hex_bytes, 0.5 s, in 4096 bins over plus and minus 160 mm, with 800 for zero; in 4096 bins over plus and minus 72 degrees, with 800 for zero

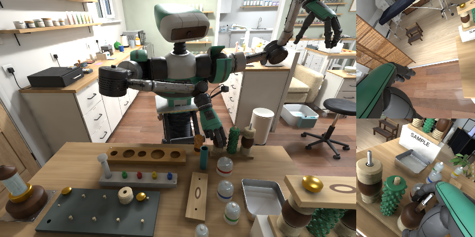R 160 446 575, 27 96 3, 14 -1 -99, 56, tips 15 11 124, 24 82 125, 7 82 126, -10 41 60, -22 40 55. L 496 98 699, 0 100 0, -45 0 89, 96, tips 15 12 123, 21 -106 124, 4 -106 125, -13 -107 122, -28 -104 102. Base. Camera 530, -1 51 86, 100 2 0

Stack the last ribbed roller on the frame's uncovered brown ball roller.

83780B6EE80080080068D8008008008008008008008008008007F38308067F6826800800800800800800000800800800800800800800800800800800800800800800800800800
